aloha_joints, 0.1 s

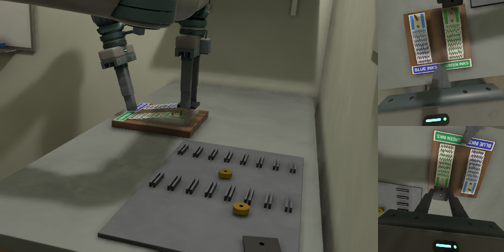R joints 84 31 -86 93 -96 91 -83, 646 -149 83, 1 0 -100, 57 82 0, 49. L joints 97 19 -114 119 -113 62 -107, 530 -6 35, 24 -16 -96, -57 -82 0, 0. Torso joints 783. Base. Camera 292 -1109 338, 33 89 -30, 94 -33 6
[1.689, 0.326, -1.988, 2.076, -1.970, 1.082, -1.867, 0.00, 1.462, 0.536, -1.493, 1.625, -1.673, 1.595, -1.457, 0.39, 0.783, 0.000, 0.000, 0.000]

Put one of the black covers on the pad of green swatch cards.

[1.686, 0.325, -1.990, 2.074, -1.971, 1.081, -1.868, 0.00, 1.454, 0.536, -1.496, 1.671, -1.677, 1.594, -1.411, 0.31, 0.782, 0.000, 0.000, 0.000]
